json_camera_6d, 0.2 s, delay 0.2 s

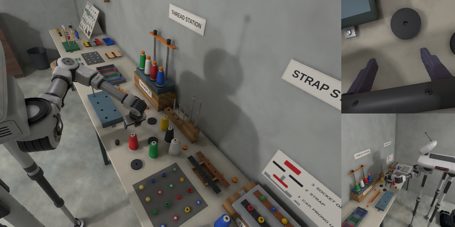R -217 64 1093, -29 42 86, 84 -31 44, 76. Base. Camera 830, 8 -74 -67
{"arm": {"position": [-0.217, 0.064, 1.093], "rotation": [-0.450, -0.853, 0.263, 0.845, -0.311, 0.435], "gripper": 0.076}, "base": [0.000, 0.000, 0.000]}

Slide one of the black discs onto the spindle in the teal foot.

{"arm": {"position": [-0.224, 0.044, 1.111], "rotation": [-0.451, -0.853, 0.263, 0.845, -0.312, 0.435], "gripper": 0.076}, "base": [0.000, 0.000, 0.000]}
